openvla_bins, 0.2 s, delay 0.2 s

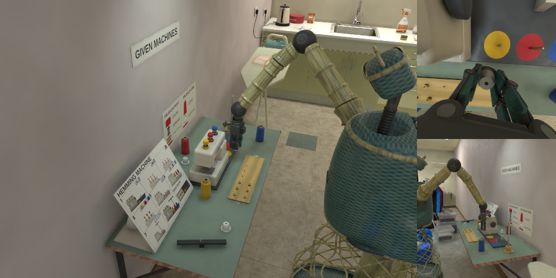R 160 33 1967, -2 85 53, 53 -44 73, 30. Base. Camera 1933, 2 -84 -54

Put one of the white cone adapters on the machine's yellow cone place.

113 128 136 128 128 128 0 128 128 128
